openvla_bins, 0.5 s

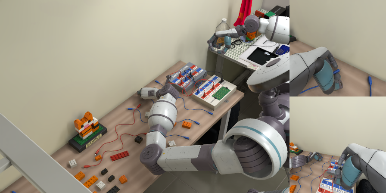R 402 -251 2152, -37 89 25, -75 -45 49, 6, tips 24 39 134, 26 78 135, 9 54 92. L 24 -12 2291, 2 12 99, 100 -1 -2, 11, tips 24 -36 133, 26 -81 135, 8 -54 92. Camera 1560, -1 -73 -68

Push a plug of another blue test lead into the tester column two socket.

128 128 128 128 128 128 14 128 128 128 128 128 128 128 128 128 128 133 133 128 128 128 24 128 128 128 128 128 128 128 128 128
